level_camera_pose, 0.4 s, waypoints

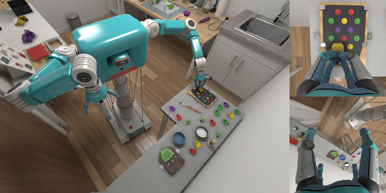R -181 526 306, 0 100 0, 84 0 54, 126, tips 0 -73 123, 72 0 123, 0 72 123, -72 0 123. L 462 912 703, 25 92 -31, -10 -30 -95, 2, tips 0 6 122, 7 0 123, 0 -9 124, -9 0 124. Base. Camera 965, 1 83 55, 100 -1 0
R455631327500600500584500554126t500500500i500500500m500500500r500500500 L616728426525592469490470405002t500500500i500500500m500500500r500500500 B500500500

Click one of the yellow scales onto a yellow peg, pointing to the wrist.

R455632326 L619729423520595477492478403011t500505499i506500499m500494499r495500500
